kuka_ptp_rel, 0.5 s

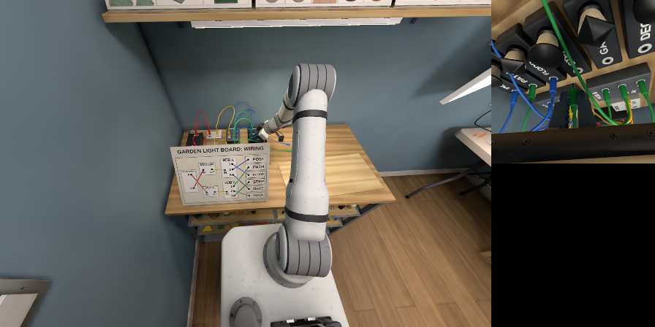R joints 8 48 98 66 41 -128, 677 49 96, 28 57 -77, -91 43 -1, 11. Torso joints 520. Base. Camera -3 145 772, 59 -4 -80, -7 -100 0

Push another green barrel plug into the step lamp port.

PTP_REL {A1 -0.24, A2 -0.23, A3 1.38, A4 1.36, A5 -0.55, A6 -1.53}
GRIP(0.0)
